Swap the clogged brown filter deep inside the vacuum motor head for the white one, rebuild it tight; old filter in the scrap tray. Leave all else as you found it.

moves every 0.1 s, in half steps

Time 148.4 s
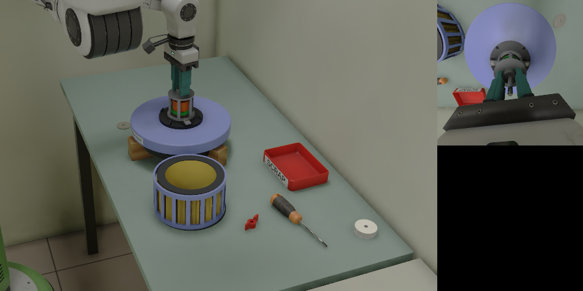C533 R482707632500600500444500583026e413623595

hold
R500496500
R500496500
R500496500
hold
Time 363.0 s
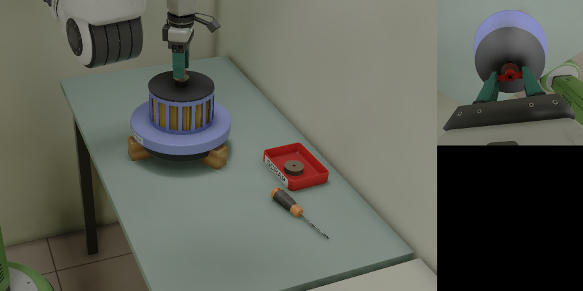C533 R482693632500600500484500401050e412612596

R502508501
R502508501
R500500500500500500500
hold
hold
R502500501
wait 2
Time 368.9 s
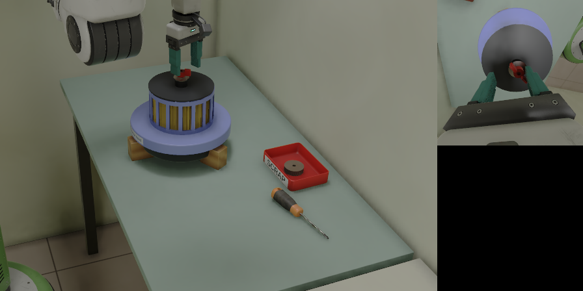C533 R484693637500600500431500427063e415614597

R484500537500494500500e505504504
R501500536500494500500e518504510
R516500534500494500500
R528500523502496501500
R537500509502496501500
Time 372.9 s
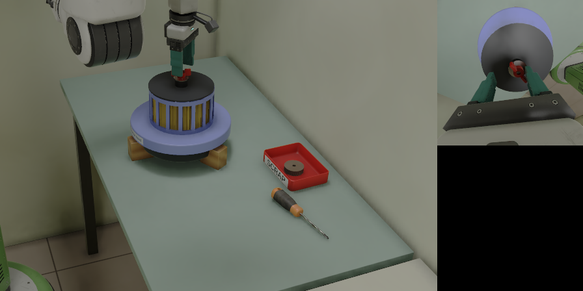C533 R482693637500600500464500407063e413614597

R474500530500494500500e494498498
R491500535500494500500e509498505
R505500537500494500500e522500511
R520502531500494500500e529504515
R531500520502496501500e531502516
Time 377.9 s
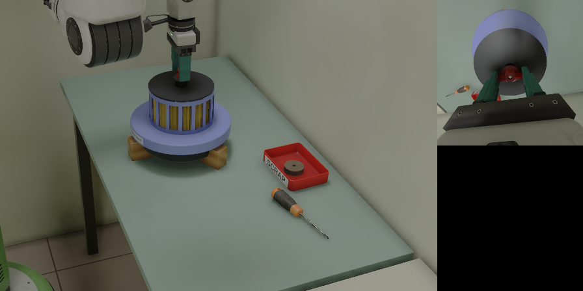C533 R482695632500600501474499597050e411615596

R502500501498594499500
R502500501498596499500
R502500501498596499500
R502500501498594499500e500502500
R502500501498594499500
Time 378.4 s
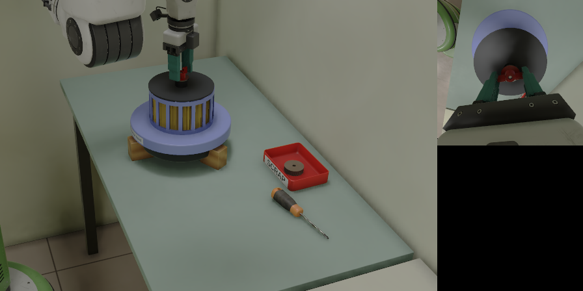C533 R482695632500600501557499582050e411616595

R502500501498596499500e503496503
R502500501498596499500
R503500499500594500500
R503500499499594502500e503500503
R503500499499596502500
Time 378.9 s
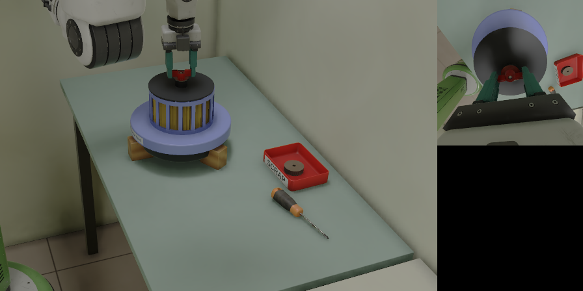C533 R482695633501600500600499510050e411616596

R500500500500596500500
R500500500500588500500e503496503
R500500500500556500500
hold
hold
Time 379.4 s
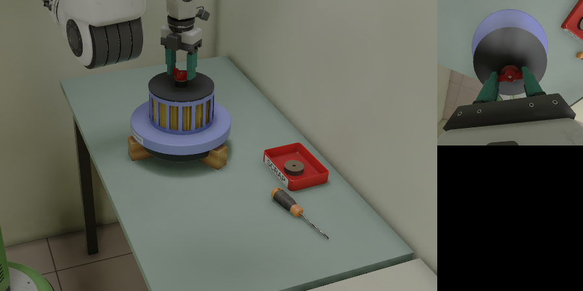C533 R482695632500600500588499452050e411616596

R500500500500502500500
hold
hold
R500500500500500500513
hold
hold
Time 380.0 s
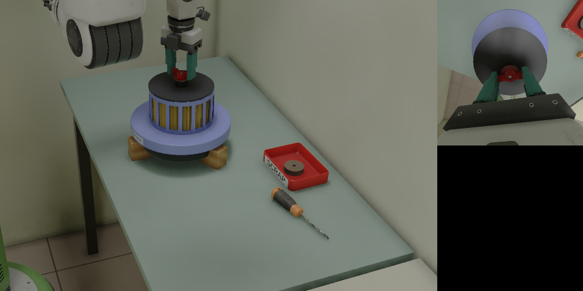C533 R482695632500600500588500452052e412616596

hold
hold
hold
R500500500500492500500
R500500500500456500500
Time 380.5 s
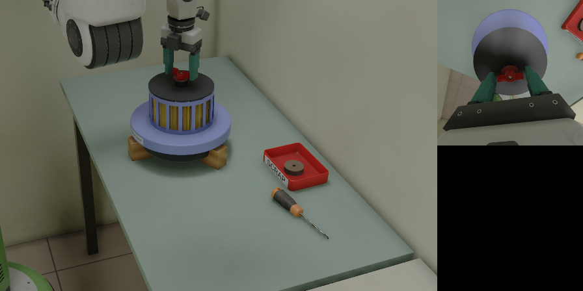C533 R482695633500600500590500457063e412616596

R500500500500418500500
R501500498500398500500e500498500
R501500498500394500500
R500500500500394500500
R500500500500396500500e501496503
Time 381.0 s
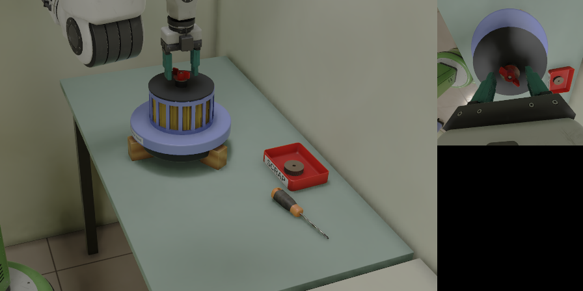C533 R482696632501600500588500548063e411617595

R500498500500396500500
R500498500499394502500
R500500500498394499500e500500500
R500500500500394500500
R498500499500394500500e501494503
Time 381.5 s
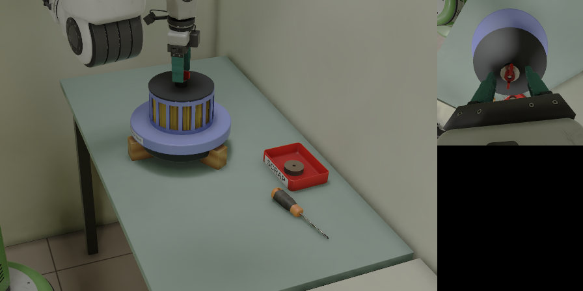C533 R482695632500600500509500600063e411616596

R500500500500394500500
R500500500500394500500
R500500500498394499500e503498503
R500500500498394499500
R500498500500402500500
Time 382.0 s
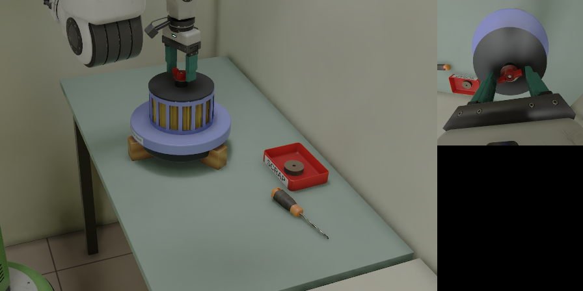C533 R482696632500600500423500563063e412615596

R500500500500438500500
R500500500
hold
hold
R500500500500500500476
hold
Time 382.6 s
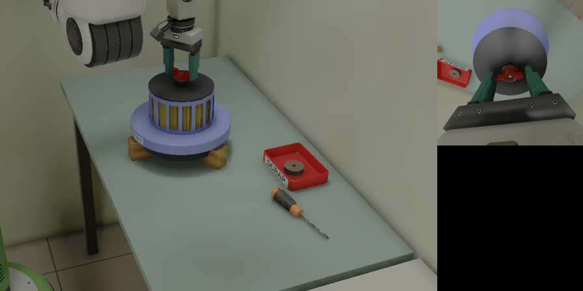C533 R482696632500600500412500548063e411616596

hold
hold
hold
hold
R500500500500522500500
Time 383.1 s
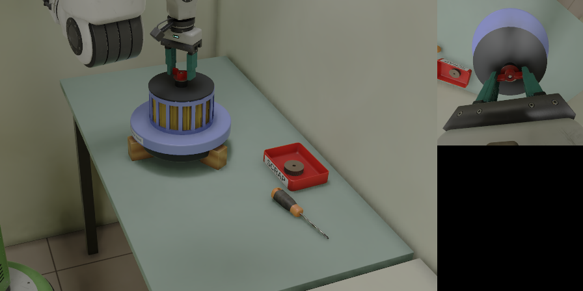C533 R482696633500600500413500549050e412616596

R500500500500558500500e501492503
R500500500500586500500
R500500500500476500500
hold
hold
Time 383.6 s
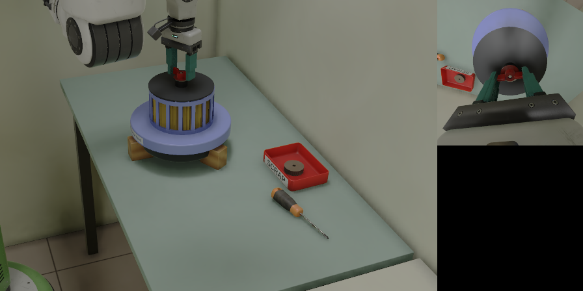C533 R482696633500600500417500556050e412616596

hold
hold
R500500500500516500500
R500500500500534500500
R500500500500544500500
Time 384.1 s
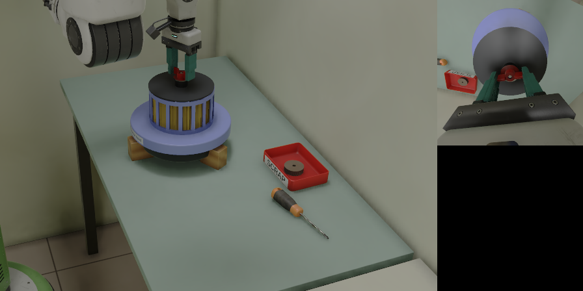C533 R482696632500600500425500567050e412616596

R498500499500544500500
R498500499500530500500
hold
hold
R498500499500504500513
hold
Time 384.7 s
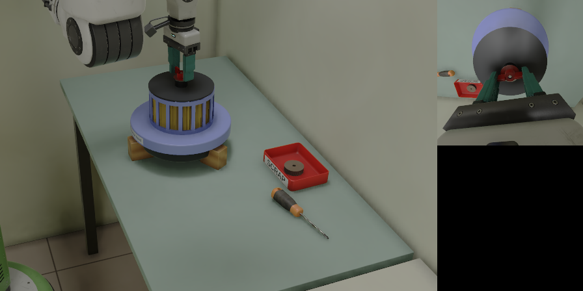C533 R482696632500600500437500577050e411617596

hold
hold
hold
hold
hold
hold
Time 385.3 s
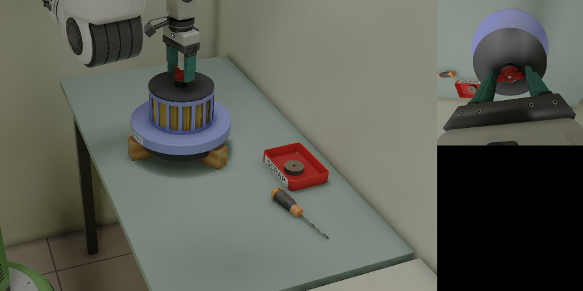C533 R482696632500600500438500578063e411617596

R502482501
R501464498500498500500
R499442496500488500500e495458496
R497426491500474500500
R496422480500450500500
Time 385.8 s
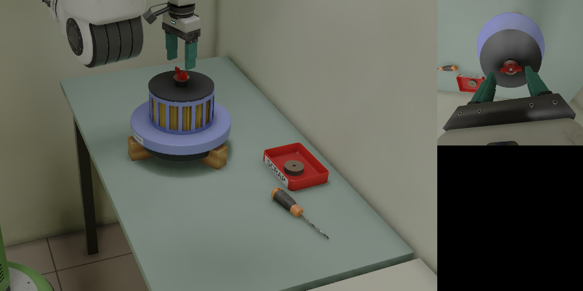C533 R482684631500600500431500572063e410609595

R492428470500426500500e482450484
R492440466500416500500e486454485
R493452469498420499500e488460486
R495468475498436499500e491472489
R497478484500456500500e496482492
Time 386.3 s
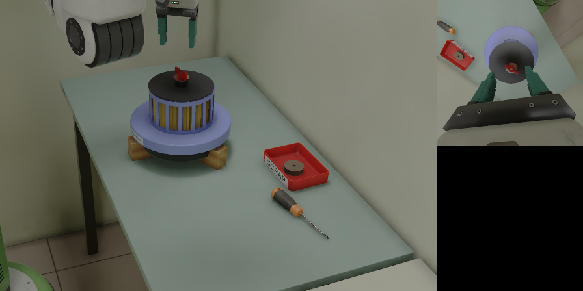C533 R480669624500600500401500513063e406598591

R499490491500478500500e497488495
R499496497
hold
R500500500500500500500
hold
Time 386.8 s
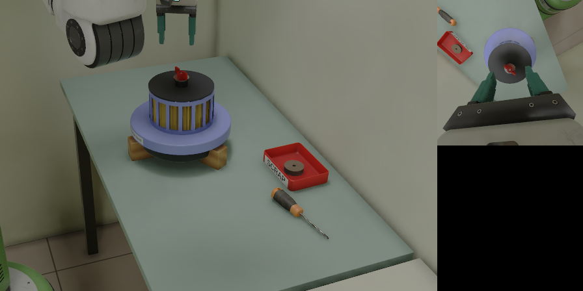C533 R480668623500600500400500503063e405596590

hold
hold
hold
hold
hold
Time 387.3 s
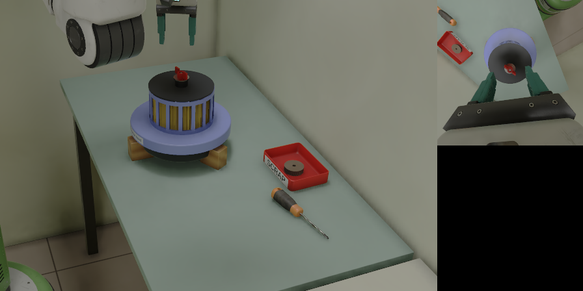C533 R480668623500600500400500503063e405596590

done
